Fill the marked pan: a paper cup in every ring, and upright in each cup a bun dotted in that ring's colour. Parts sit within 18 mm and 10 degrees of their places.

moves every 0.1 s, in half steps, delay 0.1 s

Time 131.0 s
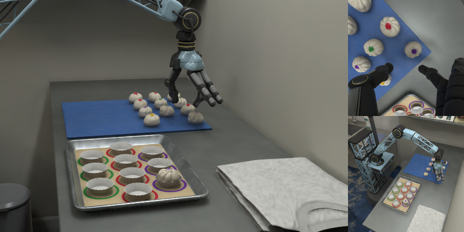C517 R513606645502600499583498444063t500456676i530618663m500542678r470624657e408496608

R512506606i500507494
R511508595500502500500
R508510567i500508493
R505512542i500503497
R503508516
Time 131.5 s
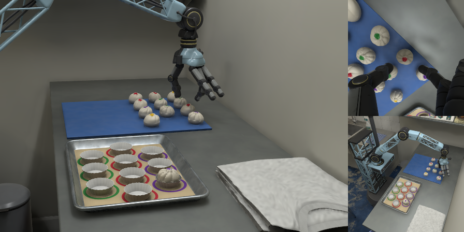C517 R515608662502600498582498443063t500456676i530625657m500542678r470624657e412506618

hold
hold
hold
hold
R500512500
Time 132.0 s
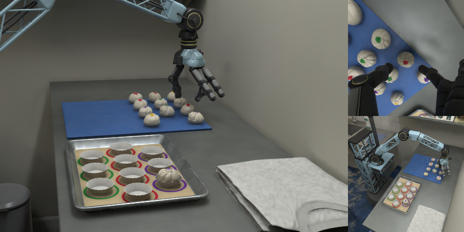C517 R515608663502600498582498443063t500456676i530625657m500542678r470624657e412506618

R503524501
R504538503
R503544501t500502500m500498500
R500540500t500501500m500499500
R500532500t500503500i500496504m500495500r500498502
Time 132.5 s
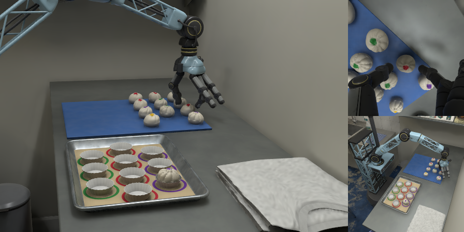C517 R515617663501600498582498443062t500456676i530625657m500541678r470624657e414509620

R500520500t500501500i500500501m500499500r500500499
R500514500t500501500m500498500
Rt500504499i500499501m500496499r500499501
R500502500t500501500i500501499m500499500r500504497
Rt500503500i500499500m500496500r500503498
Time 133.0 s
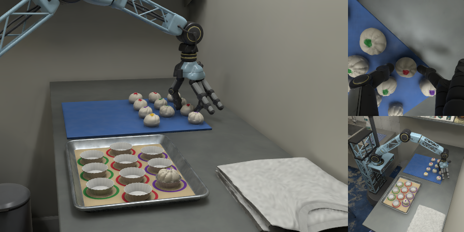C517 R515620664502600498582498443055t500459675i530623659m500537677r470621660e415510620

Rt500501500i500502498m500500501r500504496
Rt500504500m500496500
Rt500507500m500495500r500502498
Rt500510500
Rt500501500m500499500
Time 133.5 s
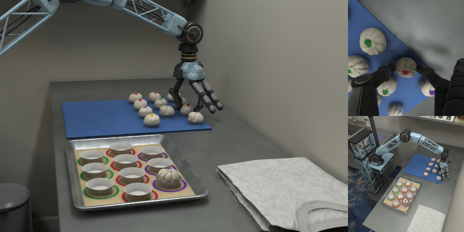C517 R515620664502600498582498443048t500463676i530622659m500535678r470624657e415510620

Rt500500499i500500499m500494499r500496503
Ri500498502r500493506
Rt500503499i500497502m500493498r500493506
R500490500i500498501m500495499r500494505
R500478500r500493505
